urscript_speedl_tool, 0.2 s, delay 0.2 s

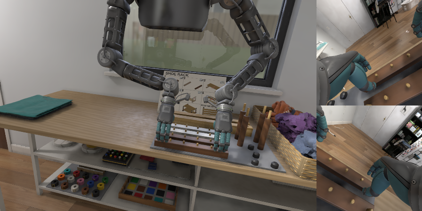R 64 370 719, 0 100 0, -21 0 -98, 43, tips 15 18 124, 21 76 125, 4 77 125, -12 78 122. L 269 368 672, -1 100 0, 21 0 98, 44, tips 15 -18 124, 21 -76 125, 4 -77 125, -12 -78 122. Base. Camera 426, 2 31 95, 100 -8 0

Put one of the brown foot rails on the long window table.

speedl(in_tool([0.002, 0.000, 0.028, 0.00, 0.00, 0.00]), a=5) # right
rq_move(137) # right
set_thumb([-0.001, -0.006, -0.001]) # right
set_index([0.000, 0.000, 0.000]) # right
set_middle([0.000, 0.000, 0.000]) # right
set_ring([0.000, 0.000, 0.000]) # right
speedl(in_tool([0.001, 0.001, 0.026, 0.00, 0.00, 0.00]), a=5) # left
rq_move(136) # left
set_thumb([0.000, 0.015, 0.003]) # left
set_index([0.000, 0.000, 0.000]) # left
set_middle([0.000, 0.000, 0.000]) # left
set_ring([0.000, 0.000, 0.000]) # left
set_base([0.000, 0.000, 0.00])
